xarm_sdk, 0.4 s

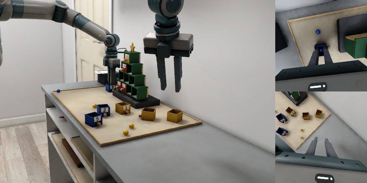R 562 -438 207, 31 22 -93, 58 -82 0, 34. L 675 239 34, 0 0 -100, -2 -100 0, 19. Base. Camera 85 -1043 395, 49 83 -26, 86 -50 3
right.set_servo_cartesian([562.4, -438.5, 207.1, -180.0, -22.0, 35.1])
right.set_gripper_position(226)
left.set_servo_cartesian([674.6, 239.0, 34.0, -179.9, 0.3, -1.0])
left.set_gripper_position(123)
base.move(0.0, 0.0, 0.0)

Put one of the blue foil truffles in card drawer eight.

right.set_servo_cartesian([562.4, -438.4, 207.1, -180.0, -22.1, 35.1])
left.set_servo_cartesian([674.5, 238.9, 30.3, -179.9, 0.2, -1.1])
left.set_gripper_position(223)
